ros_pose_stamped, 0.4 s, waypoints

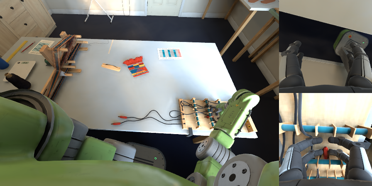R 443 -402 750, 0 0 -100, -97 -26 0, 12, tips 18 -14 131, 18 14 131, -18 14 130, -18 -15 130. L 95 498 821, 0 0 -100, 37 -93 0, 126, tips 18 74 147, 18 -74 147, -18 -74 147, -18 74 147. Base. Camera 97 15 1465, 50 12 -86, 23 -97 0
right_pose: {position: {x: 0.4432, y: -0.4024, z: 0.7497}, orientation: {x: 0.793, y: -0.609, z: -0.001, w: 0.002}}
right_gripper: {position: 0.0117}
right_thumb: {thumb_x: 0.0183, thumb_y: -0.0139, thumb_z: 0.1305}
right_index: {index_x: 0.0184, index_y: 0.0138, index_z: 0.1305}
right_middle: {middle_x: -0.0184, middle_y: 0.0138, middle_z: 0.1305}
right_ring: {ring_x: -0.0184, ring_y: -0.0146, ring_z: 0.1304}
left_pose: {position: {x: 0.0946, y: 0.4978, z: 0.8212}, orientation: {x: 0.982, y: 0.189, z: -0.001, w: 0.000}}
left_gripper: {position: 0.1261}
left_thumb: {thumb_x: 0.0184, thumb_y: 0.0740, thumb_z: 0.1466}
left_index: {index_x: 0.0184, index_y: -0.0741, index_z: 0.1465}
left_middle: {middle_x: -0.0184, middle_y: -0.0741, middle_z: 0.1465}
left_ring: {ring_x: -0.0184, ring_y: 0.0741, ring_z: 0.1465}
base: {forward: 0.0000, left: 0.0000, turn_left: 0.000}

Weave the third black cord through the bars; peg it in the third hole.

right_pose: {position: {x: 0.4430, y: -0.4020, z: 0.7496}, orientation: {x: 0.794, y: -0.608, z: -0.001, w: 0.002}}
right_gripper: {position: 0.0000}
right_thumb: {thumb_x: 0.0183, thumb_y: -0.0086, thumb_z: 0.1306}
right_index: {index_x: 0.0184, index_y: 0.0058, index_z: 0.1306}
right_middle: {middle_x: -0.0184, middle_y: 0.0119, middle_z: 0.1299}
right_ring: {ring_x: -0.0184, ring_y: -0.0138, ring_z: 0.1304}
left_pose: {position: {x: 0.0947, y: 0.4978, z: 0.8212}, orientation: {x: 0.982, y: 0.189, z: -0.001, w: 0.001}}
